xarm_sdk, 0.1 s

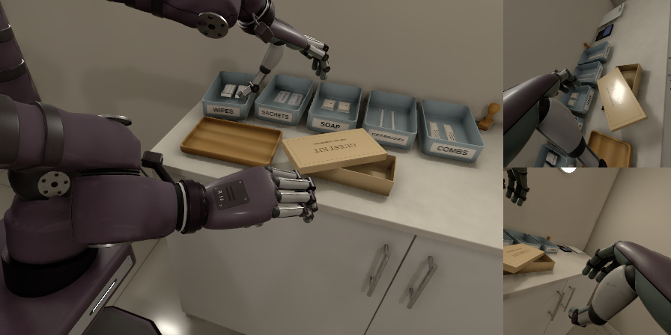R 485 231 142, 36 51 -78, 73 37 58, 60, tips 15 5 140, 21 79 141, 4 80 140, -12 80 136, -27 83 121. L 421 485 217, -3 12 -99, -71 -70 -7, 114, tips 15 48 120, 21 -133 124, 4 -134 123, -13 -134 119, -31 -131 102. Camera 555 -124 516, -24 74 -63, 95 33 2
right.set_servo_cartesian([484.5, 231.3, 141.8, 143.3, -14.0, 126.9])
right.set_gripper_position(446)
right.move_thumb(15.2, 4.5, 139.7)
right.move_index(21.0, 79.0, 140.5)
right.move_middle(4.0, 80.0, 140.4)
right.move_ring(-12.5, 80.2, 136.0)
right.move_little(-27.3, 82.9, 120.7)
left.set_servo_cartesian([420.7, 484.7, 217.1, -176.0, 6.1, -44.8])
left.set_gripper_position(850)
left.move_thumb(15.1, 48.0, 120.2)
left.move_index(21.2, -133.1, 123.5)
left.move_middle(3.9, -133.6, 123.2)
left.move_ring(-12.7, -134.0, 119.0)
left.move_little(-30.7, -131.4, 102.4)

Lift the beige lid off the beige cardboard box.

right.set_servo_cartesian([484.0, 270.3, 126.3, 133.0, -14.5, 137.7])
right.set_gripper_position(449)
right.move_thumb(15.3, 4.2, 139.7)
right.move_index(20.9, 79.1, 140.6)
right.move_middle(4.1, 80.1, 140.5)
right.move_ring(-12.5, 80.7, 136.0)
right.move_little(-27.3, 83.0, 120.7)
left.set_servo_cartesian([443.5, 491.2, 220.2, -174.3, 6.6, -34.8])
left.move_thumb(15.3, 48.1, 120.7)
left.move_index(21.1, -132.9, 123.4)
left.move_middle(4.0, -133.1, 123.8)
left.move_ring(-12.6, -133.8, 119.3)
left.move_little(-31.0, -133.5, 100.1)
